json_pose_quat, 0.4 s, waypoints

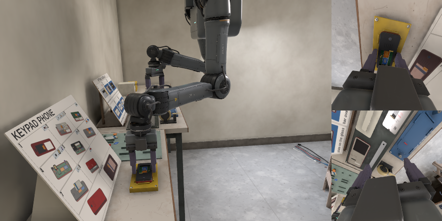R 284 -242 976, 0 0 -100, -71 -71 0, 94. L 327 487 835, -1 0 -100, 100 1 -1, 52. Base. Camera 265 1272 1213, -2 -97 -24, -100 3 -5
{"right": {"position": [0.284, -0.242, 0.976], "rotation": [0.001, 0.924, -0.383, 0.001], "gripper": 0.094}, "left": {"position": [0.327, 0.487, 0.835], "rotation": [0.003, -0.704, -0.710, 0.001], "gripper": 0.052}, "base": [0.000, 0.000, 0.000]}

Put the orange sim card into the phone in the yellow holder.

{"right": {"position": [0.284, -0.242, 0.975]}, "left": {"position": [0.329, 0.481, 0.848]}}
